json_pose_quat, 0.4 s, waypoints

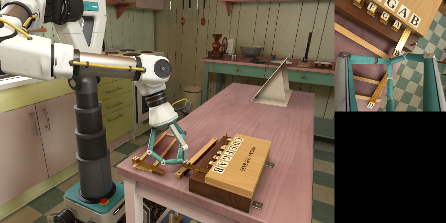R 566 -214 28, 38 -2 -92, -5 -100 0, 0, tips 0 -7 168, 5 3 169, -5 2 169. Base. Camera 804 -779 438, -42 84 -35, 89 45 1
{"arm": {"position": [0.566, -0.214, 0.028], "rotation": [0.005, 0.980, -0.025, 0.196], "gripper": 0.000, "thumb": [0.000, -0.007, 0.168], "index": [0.005, 0.003, 0.169], "middle": [-0.005, 0.002, 0.169]}, "base": [0.000, 0.000, 0.000]}

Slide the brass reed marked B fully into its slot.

{"arm": {"position": [0.606, -0.216, 0.029], "thumb": [0.000, -0.003, 0.165], "index": [0.000, 0.000, 0.166], "middle": [0.000, 0.000, 0.166]}, "base": [0.000, 0.001, 0.000]}
